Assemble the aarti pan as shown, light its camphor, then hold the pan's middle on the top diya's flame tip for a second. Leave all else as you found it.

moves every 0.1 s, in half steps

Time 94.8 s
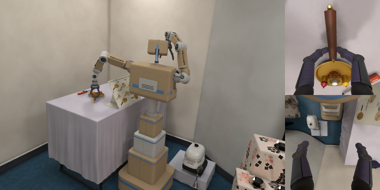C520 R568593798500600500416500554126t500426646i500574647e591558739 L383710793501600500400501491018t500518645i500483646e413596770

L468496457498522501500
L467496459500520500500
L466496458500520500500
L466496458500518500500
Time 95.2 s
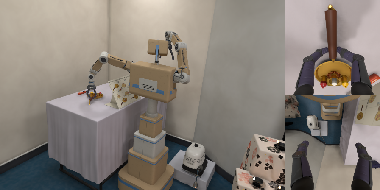C520 R568593798500600500416500554126t500426646i500574647e591558739 L376710784501600500400501507018t500518645i500483646e412597769

L469496458501518502500
L467496459501518502500
L470496462498514501500
L474496467498512501500
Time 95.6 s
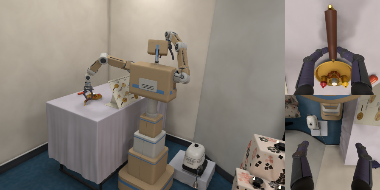C520 R568593798500600500416500554126t500426646i500574647e591558739 L370710778501600500402501517018t500518645i500483646e412599768

L481496475498510501500
L490496482500506500500
L496496493
hold
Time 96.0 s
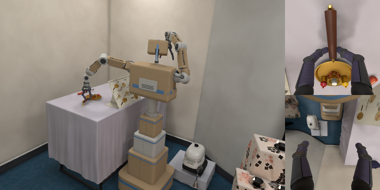C520 R568593798500600500416500554126t500426646i500574647e591558739 L366710774501600500403501522018t500518645i500483646e411601767

hold
Lt500489496i500516494
Lt500496499i500506499
Lt500501500i500499500
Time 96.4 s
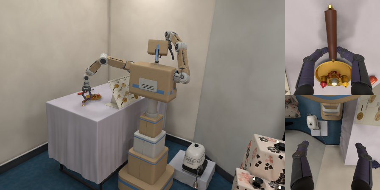C520 R568593798500600500416500554126t500426646i500574647e591558739 L366710774501600500402501522019t500518646i500482646e411601768

Lt500503500i500497500
Lt500505500i500496500
Lt500510500i500490500
Lt500507500i500492500
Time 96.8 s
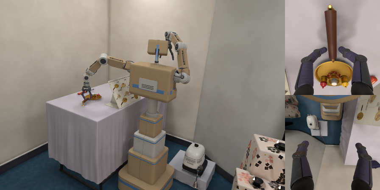C520 R568593798500600500416500554126t500426646i500574647e591558739 L366709774501600500402501522035t500527646i500475647e411601768

Li500495500
L503496497
hold
hold
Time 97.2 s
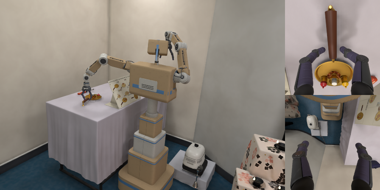C520 R568593798500600500416500554126t500426646i500574647e591558739 L366709774501600500402501522039t500528646i500472647e411601767

hold
hold
hold
L502494499
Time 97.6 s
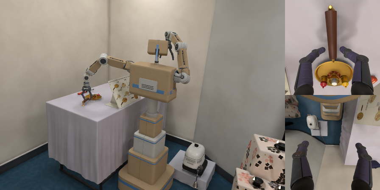C520 R568593798500600500416500554126t500426646i500574647e591558739 L366709774501600500402501522039t500528646i500472647e411601767

L502480499
L502462499
L502440499
L504428502500502500500
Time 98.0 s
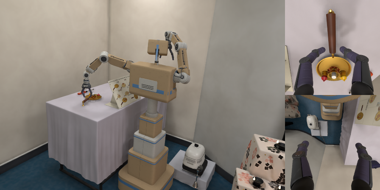C520 R568593798500600500416500554126t500426646i500574647e591558739 L366701774500600500403500522039t500528646i500472647e413595767

L510432518504508499500
L518446540507514499500t500503500i500497500
L529466567513524497500
L538484589516532494500
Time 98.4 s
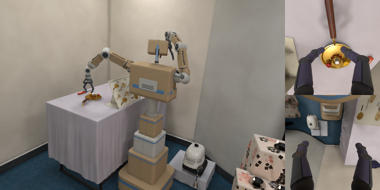C520 R568593798500600500416500554126t500426646i500574647e591558739 L371691785502600506406500535044t500531646i500470647e417586769

L541494602518538493500
L544494605518538493500
L546494605519538494500
L548494601519538494500
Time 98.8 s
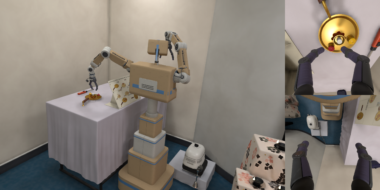C520 R568593799500600500416500554126t500426646i500574647e591558739 L380691807509598516419498559045t500531646i500470647e417585774

L551496596517536496500
L556498595519534497500
L559498592519534497500
L562498592520534499500
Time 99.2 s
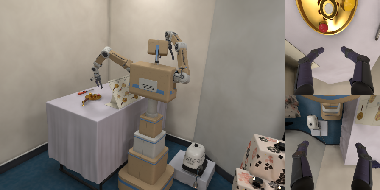C520 R568593798500600500416500554126t500426646i500574647e591558739 L392691828517595525437491577045t500531646i500470647e417585780

L563498594520532499500
L563500591519532497500
L567500590519534497500
L568498584518532500500
